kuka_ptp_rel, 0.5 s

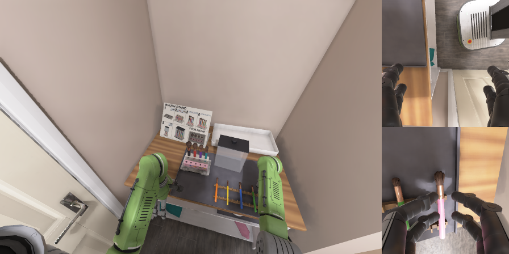R joints 18 -20 76 43 22 -118 120, 460 -399 878, -5 -31 -95, -16 -94 31, 19, tips 19 -18 146, 18 17 146, -18 18 146, -18 -18 146. L joints -11 -57 96 78 117 154 115, 365 130 987, 3 -5 -100, -98 20 -4, 126, tips 18 74 147, 18 -74 147, -18 -74 147, -18 74 147. Torso joints 743. Base. Camera 118 5 1601, 78 5 -62, 6 -100 0

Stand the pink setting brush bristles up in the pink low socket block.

R: PTP_REL {A1 -0.15, A2 0.40, A3 -1.72, A4 -2.46, A5 -2.74, A6 5.23, A7 -1.50}
L: PTP_REL {A1 0.02, A2 0.60, A3 -1.39, A4 0.53, A5 0.60, A6 -0.69, A7 0.57}
SET_torso({t1 4.6})
